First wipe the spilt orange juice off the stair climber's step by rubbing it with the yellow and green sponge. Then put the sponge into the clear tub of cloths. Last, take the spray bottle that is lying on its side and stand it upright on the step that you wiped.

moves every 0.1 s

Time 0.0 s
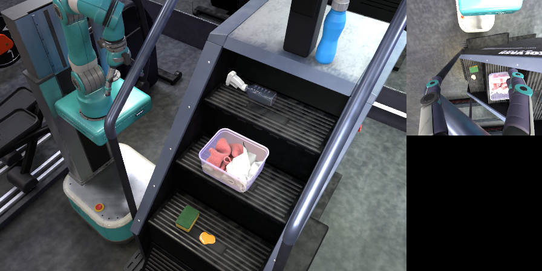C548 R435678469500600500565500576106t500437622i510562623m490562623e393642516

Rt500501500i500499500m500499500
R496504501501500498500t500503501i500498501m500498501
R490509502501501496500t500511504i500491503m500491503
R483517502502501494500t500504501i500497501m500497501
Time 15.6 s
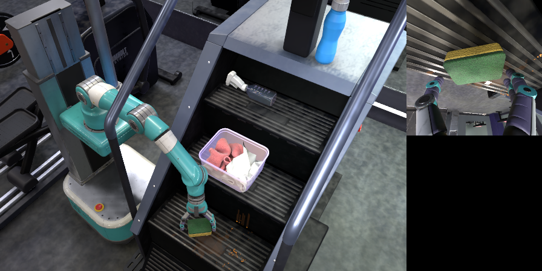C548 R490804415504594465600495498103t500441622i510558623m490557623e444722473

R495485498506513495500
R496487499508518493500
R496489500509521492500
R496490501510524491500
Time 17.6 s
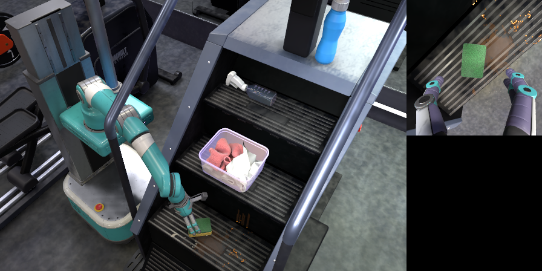C548 R485790416528596503526496404103t500441622i510558623m490557623e431715464

R500518500e500517500
R500524501e500522500
R500525500e500523500
R500522500e500522500
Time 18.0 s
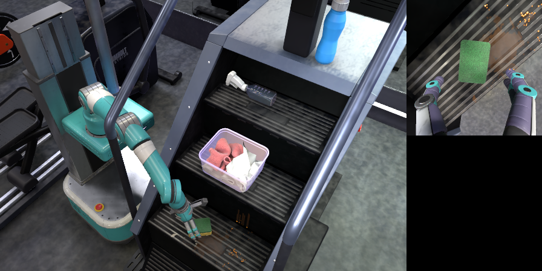C548 R485800416528596503526496404103t500441622i510558623m490557623e432723464

R500516500e499518501
R500508500e499511501
hold
R500500500
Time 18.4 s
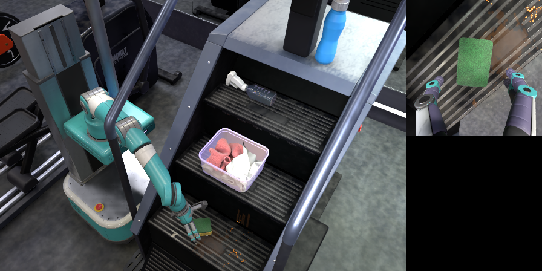C548 R485803416528596503526496404103t500441622i510558623m490557623e431728464

hold
hold
R499505500t500503500i500496500m500497500
R498510501t500512500i500488500m500489500
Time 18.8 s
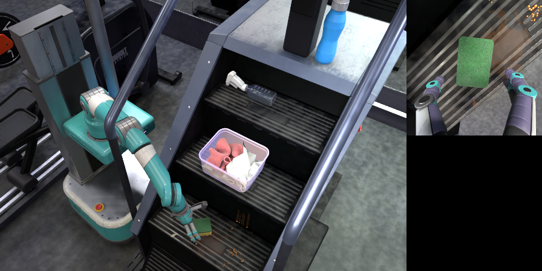C548 R485804416528596503526496404099t500442622i510556623m490555623e431728464

R498512502t500512500i500487500m500488500
R499511501t500510500i500487500m500488500
R500507501t500506500i500494500m500495500
Rt500505500i500496500m500495500
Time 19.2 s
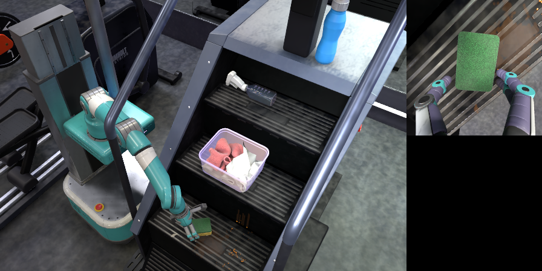C548 R484808417528596503527496404074t500455622i510543623m490544623e432730464

R500500500t500498501i500498500m500498500
Rt500500501i500493500m500493500
Rt500502500i500499500m500496500
Rt500513501m500490500
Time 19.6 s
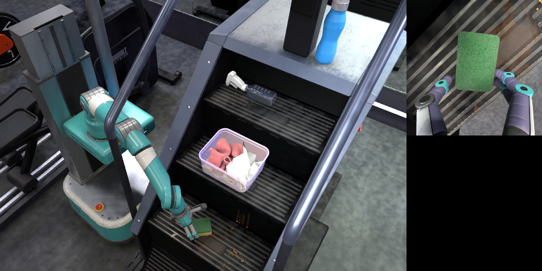C548 R484808417528596503527496404068t500456623i510539623m490538623e432730464

Rt500513500m500491500
Rt500512500m500492500
Rt500508499m500494500
hold
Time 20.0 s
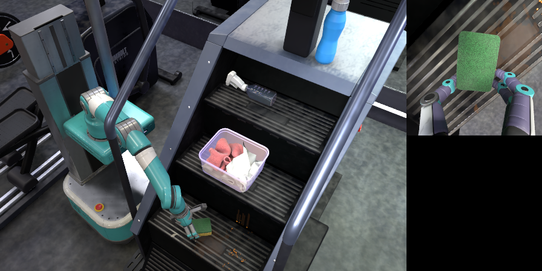C548 R484808417528596503527496404053t500468623i510540623m490531623e432730464

hold
hold
hold
hold
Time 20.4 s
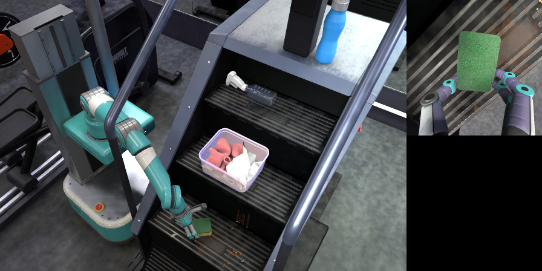C548 R484808417528596503527496404052t500469623i510540623m490531623e432730464

R504501494500506499500
R508501488501512497500
R510502484501516495500
R511501483500517494500
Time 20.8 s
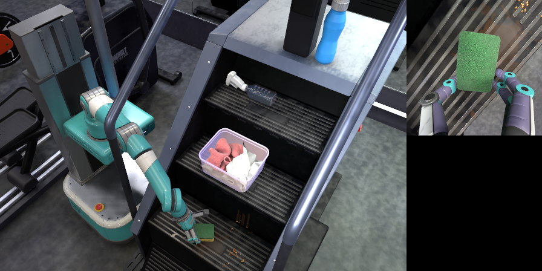C548 R487809412532595499509496400052t500469623i510541623m490530623e432734463

R512501482499518495500
R512501482498519495500
R513500482498518494500
R513500481497517493500
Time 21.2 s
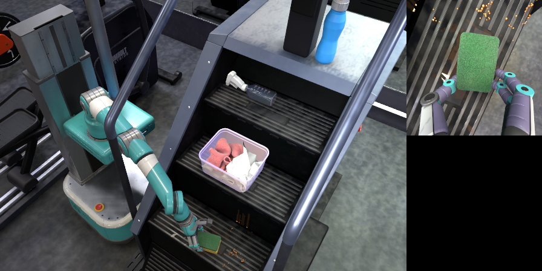C548 R493809404538592488482494402052t500469623i510541623m490530623e433741462

R513501480496515491500
R513501479495512488500
R514501478493510486500
R514501478492509485500
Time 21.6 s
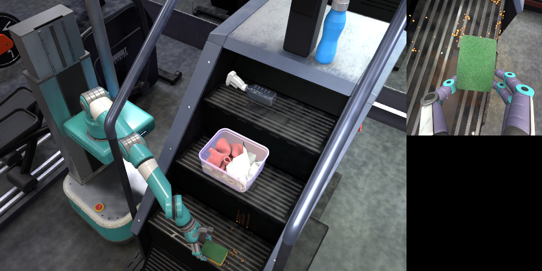C548 R499809395550582473464491407052t500469622i510541623m490530623e432747462

R514501479491508485500
R513501480491507485500
R512501484491506486500
R511502487491505487500
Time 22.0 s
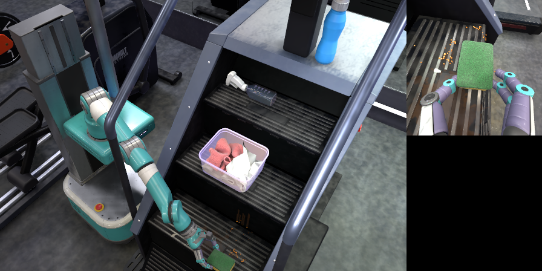C548 R504809388562567459454489412052t500469622i510541623m490530623e432751462

R509501491492503489500
R507501493493502491500
R506501495494502492500
R505501495495502492500
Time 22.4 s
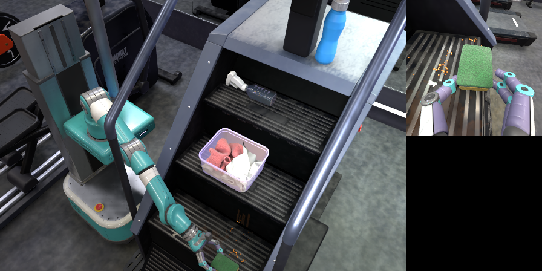C548 R507809385568554451449487415052t500469622i510541623m490530623e432754462

R505501495495502492500
R506501496494501491500
R509501498494501491500
R512501502494500493500
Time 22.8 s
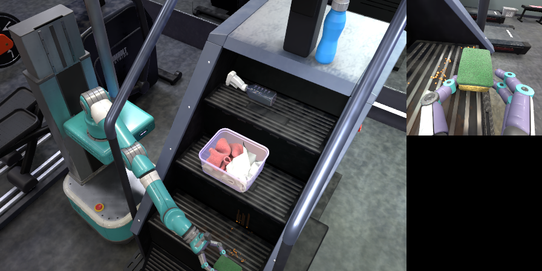C548 R510809383573542446446486417052t500469622i510541623m490530623e432761463

R515500509496498496500e505511506
R517500516499497499500
R517499520502496502500
R517499522504496505500
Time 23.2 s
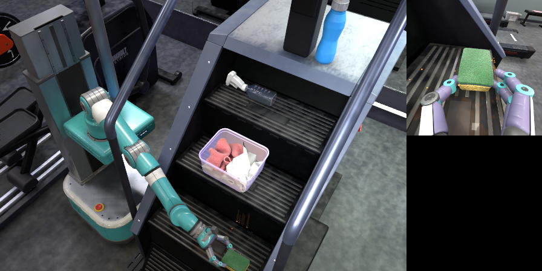C548 R517809390575541449450486415051t500470622i510541623m490531623e435761465

R516499522504495505500
R515500523503494505500
R513500524503492504500
R512499524503491504500
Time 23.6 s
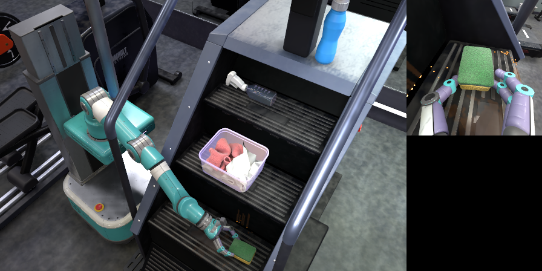C548 R523809400577549458459487410051t500470622i510541623m490531623e438755467

R511499522502491503500
R509500520501492503500
R503501517501493502500
R497500515501495501500
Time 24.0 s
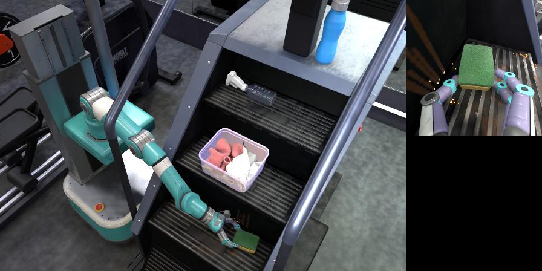C548 R526809408579552468470487406051t500470622i510541623m490531623e440750468

R489500513501496500500
R483500513500497500500
R482499512500497500500
R485499510500497500500
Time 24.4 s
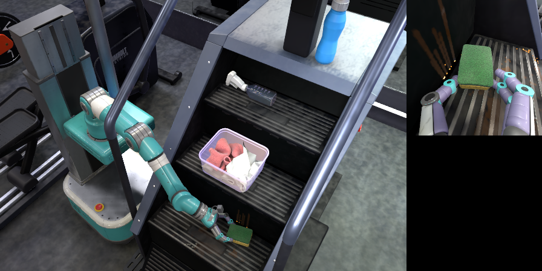C548 R520809414581552471474487404051t500470622i510541623m490531623e439740468

R492500506
R497501502
hold
hold
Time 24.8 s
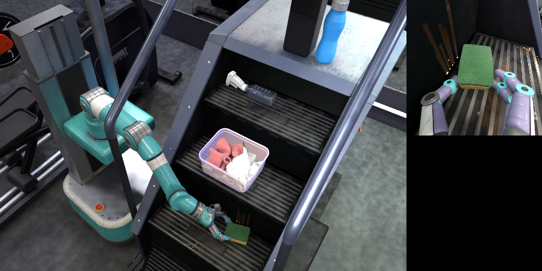C548 R518809414581552472475487404051t500470622i510541623m490531623e438737467

Rt500492500i500496501m500506500
Rt500487499i500499500m500511499
Rt500486499m500512499
Rt500493500i500501500m500508500
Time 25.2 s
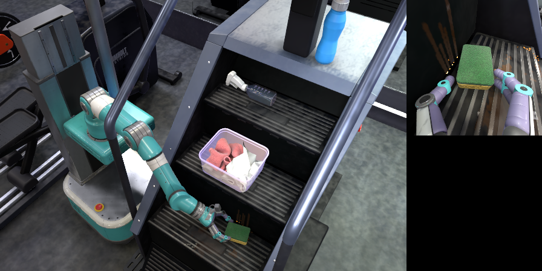C548 R518809414581552472475487404068t500457622i510539623m490541623e438737467

Rt500499500i500501500m500502500
Rt500502500m500498500
R501499500500500501500t500502500
R506499498502499505500
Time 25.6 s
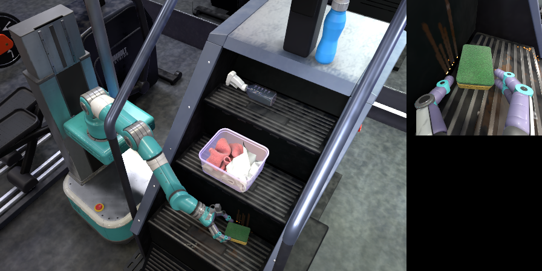C548 R518809414580553472475487404067t500458622i510540623m490541623e438737468

R511499496504499508500
R513498494504500510500
R512497494503500510500
R506499496501500507500
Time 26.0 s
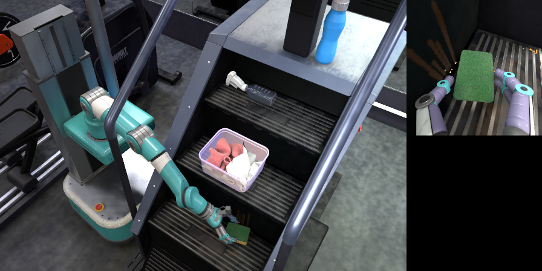C548 R523808412572565476478489403067t500459622i510540623m490540623e440744469

hold
hold
hold
Rt500507500m500492500
